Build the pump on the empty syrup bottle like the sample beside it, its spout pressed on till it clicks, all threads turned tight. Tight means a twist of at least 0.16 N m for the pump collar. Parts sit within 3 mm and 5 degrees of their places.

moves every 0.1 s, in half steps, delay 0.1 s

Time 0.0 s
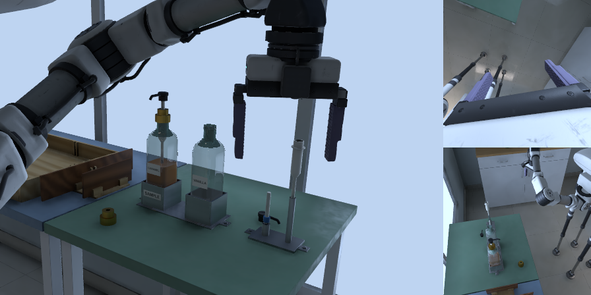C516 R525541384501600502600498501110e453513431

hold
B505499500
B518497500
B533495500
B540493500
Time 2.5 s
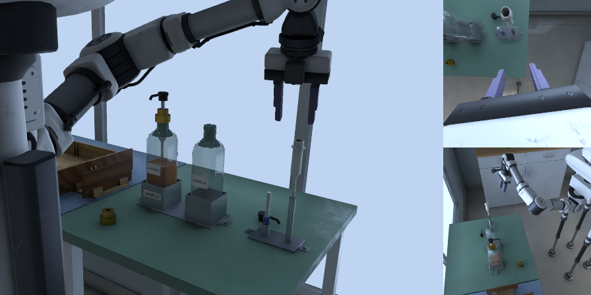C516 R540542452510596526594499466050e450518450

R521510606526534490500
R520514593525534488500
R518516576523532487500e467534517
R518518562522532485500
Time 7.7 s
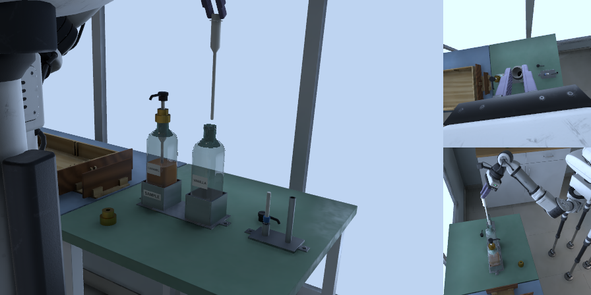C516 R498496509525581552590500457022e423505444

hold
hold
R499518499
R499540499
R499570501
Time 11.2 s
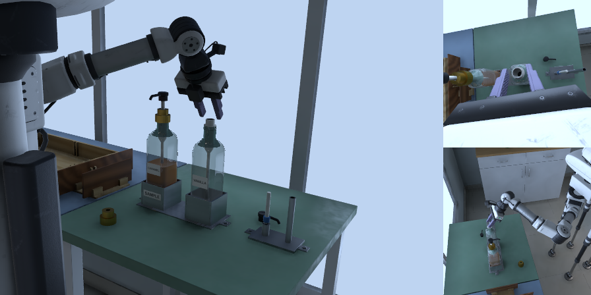C516 R501551506527581552588500453037e404536452

R572524448500516500500e540514515
R578552446500514500500
R573562447500510500500
R570566449500508500500
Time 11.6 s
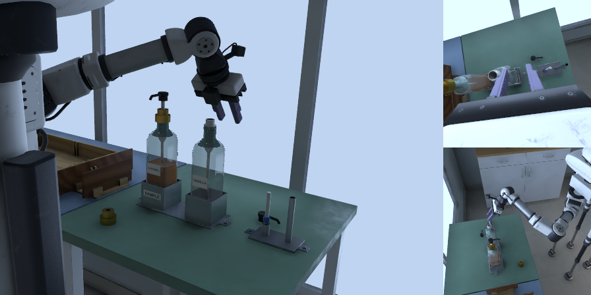C516 R514557497531581549584500446037e412539455

R569570451499510499500
R566574456499510499500
R560578462500512500500
R549574471500512500500
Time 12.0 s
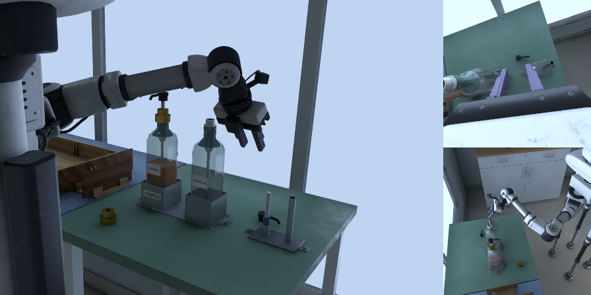C516 R528573487535581546580500440037e420546457

R538570482500512500500
R523556493500508500500
R514540498500506500500
R506520500
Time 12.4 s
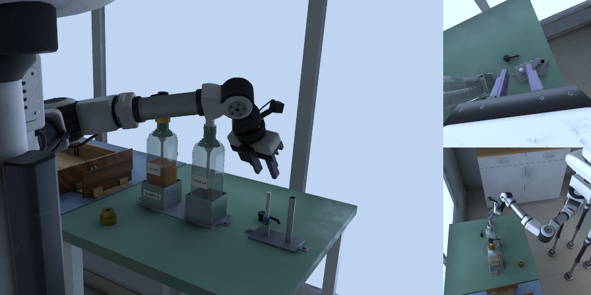C516 R534584484537582544576500435037e423551457

hold
R500500500
hold
hold
R505516506500502500492
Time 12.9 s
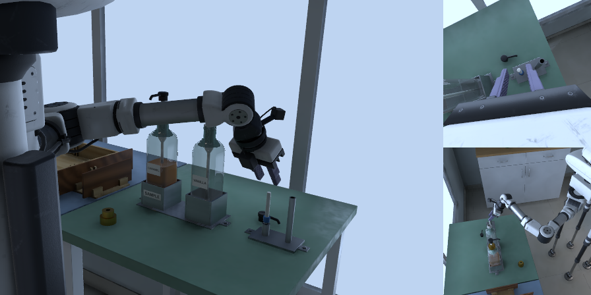C516 R534586484538582544576500434037e423552457

R509534510
R509550510
R505552506
R503544503
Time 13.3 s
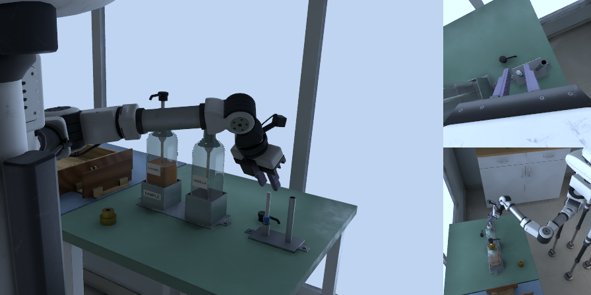C516 R536594486538582543575500434029e423556457

R501534501
R500518500
R500506500
hold
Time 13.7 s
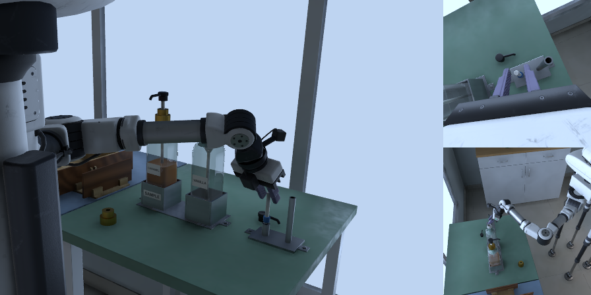C516 R536599486538582543575500434029e423559457

R500500500500500500471
hold
hold
hold
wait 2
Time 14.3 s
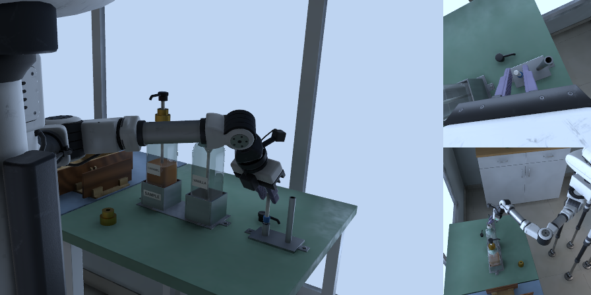C516 R536599486538582543575500434010e423559457

hold
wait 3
R500484500
R500466500
R500440500
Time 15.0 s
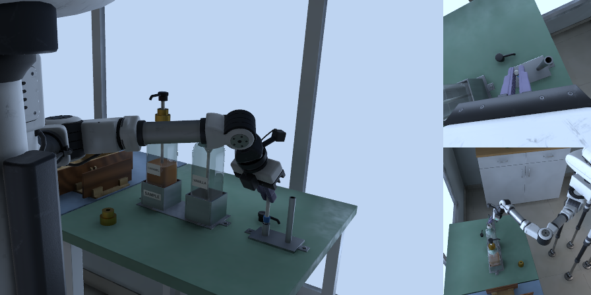C516 R536596486538581543575500434009e424557457

R497424500500498500500
R488406505500494500500
R478398512500488500500
R466396523500488500500
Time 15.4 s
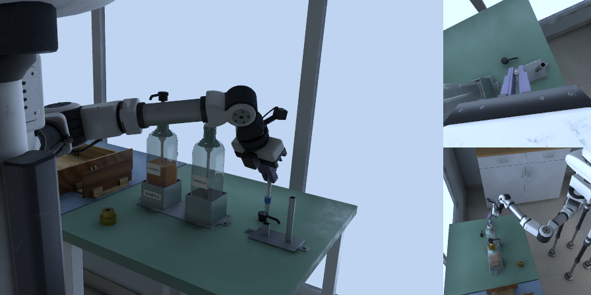C516 R535581487537581545577500436009e424548457

R458402528500488500500
R450406532500490500500
R449408530500492500500
R446408533500492500500
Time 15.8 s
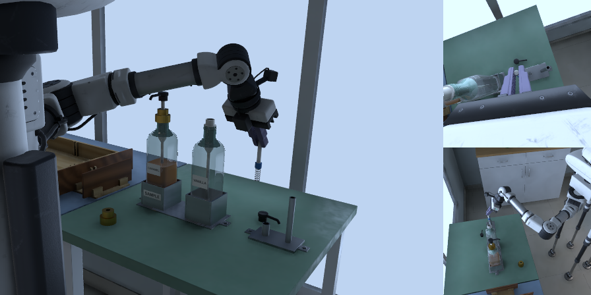C516 R526561492534581547581500442009e419538456

R443410533500492500500
R440412535500492500500
R440414535500494500500e482468489
R439416537500492500500
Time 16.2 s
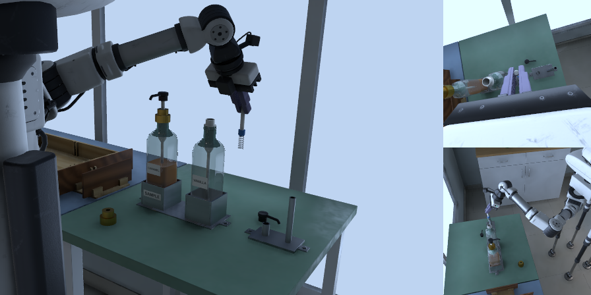C516 R515544499531582549584500446009e414530453

R437420538500490500500
R437434538500488500500
R442454537501486501500
R459488526501488501500
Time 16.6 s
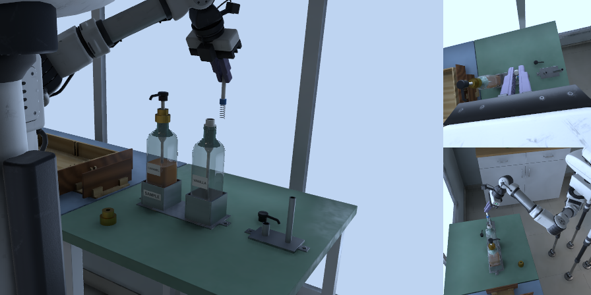C516 R502529507528582551588500452009e411524451

R478512515500490500500
R491518505500494500500
hold
hold
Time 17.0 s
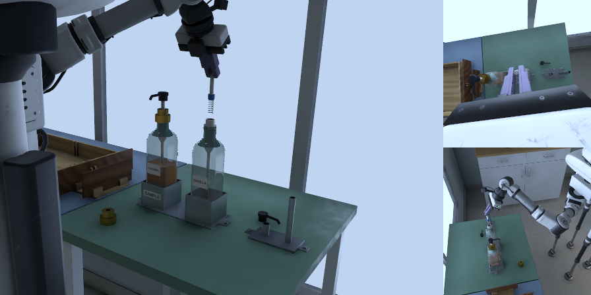C516 R498530510525582552591500457009e409525450

hold
R501518499
R501536499
R501552499
R501556499
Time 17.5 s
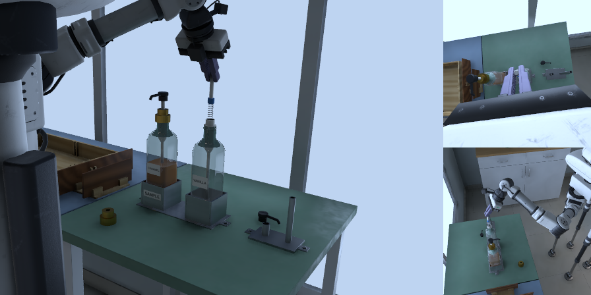C516 R498536509524581553590500457009e408528451

R499552499
R499546501
R500542500
R500544500
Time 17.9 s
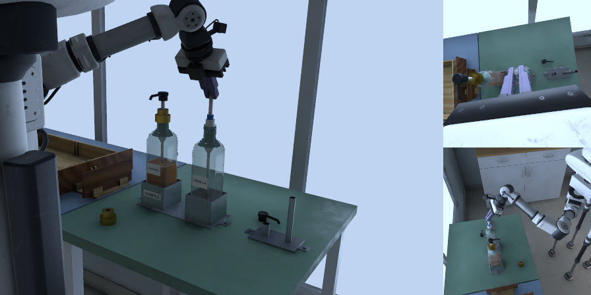C516 R498544509525581553590500457009e405533451

R500538500
R500528500
R500516500
hold
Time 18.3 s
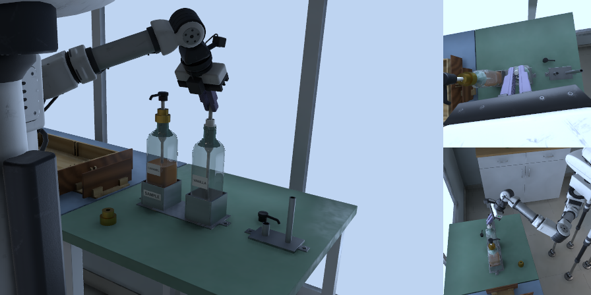C516 R498551509525581553590500457009e404536452

R500502500
hold
hold
R500502500500500500518
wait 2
